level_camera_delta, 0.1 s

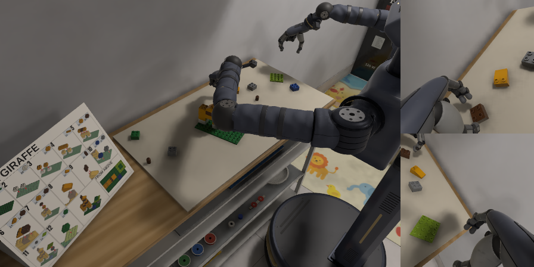R 434 757 1360, 0 100 0, -94 0 33, 60, tips 15 9 124, 23 84 125, 6 84 125, -10 40 66, -22 39 59. L 98 826 1115, 0 100 0, 37 -1 -93, 44, tips 15 -17 124, 24 -76 125, 7 -76 125, -10 -40 66, -21 -39 59. Camera 889, 0 70 72, 100 0 0

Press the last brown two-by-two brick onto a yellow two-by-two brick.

R500499500500500500501t500500500i500500500m500500500r500500499l500500500 L500509500500504501501t500500500i500500500r500500500l501500500
